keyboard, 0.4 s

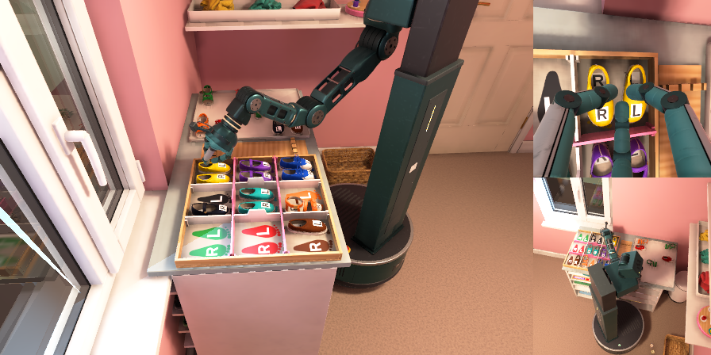R -187 664 877, -45 87 21, 43 1 90, 13, tips 0 -15 152, 13 7 152, -13 7 152. Base. Camera 758, 0 65 76, 100 1 0

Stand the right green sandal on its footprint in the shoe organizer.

> a13 r3 w111 e10
